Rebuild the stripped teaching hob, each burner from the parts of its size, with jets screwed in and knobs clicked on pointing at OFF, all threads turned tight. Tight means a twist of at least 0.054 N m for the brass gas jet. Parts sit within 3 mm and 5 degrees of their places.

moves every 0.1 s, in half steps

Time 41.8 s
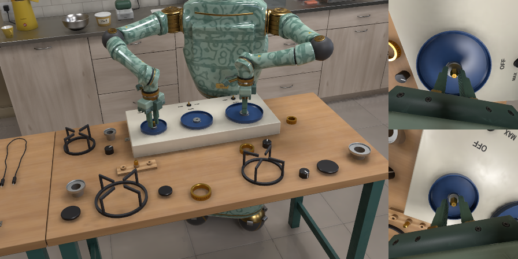C532 R450719606500600500555500583024e409645663 L546719629500600500500500600024e615645617

R500498502502392500500 L500498502500394500500
R500500502502390498500 L500498500500392500500
R500498500500392498500 L500498500502392502500
R500498500500394500500 L500500502502394502500
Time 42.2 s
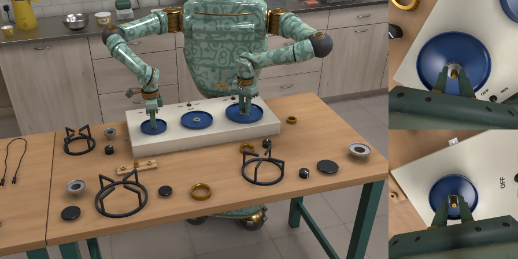C532 R450718606500600500479500598024e410642663 L546719629500600500428500570024e614642617

R500498500500392500500 L500500502500392500500
R500500502502392500500 L500500502500392500500
R500500502502402500500 L500498500500400500500
R500498500500442500500 L500498500500440500500
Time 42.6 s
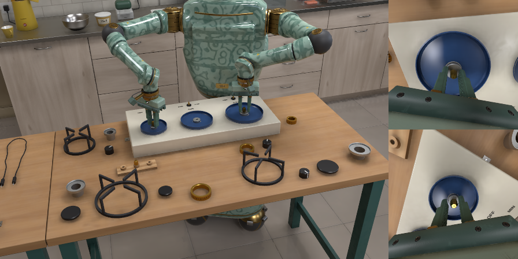C532 R450718606500600500416499554024e411639662 L546719629500600500400500499024e613638616

R500498500500480500500
L500500502500498500500
hold
hold
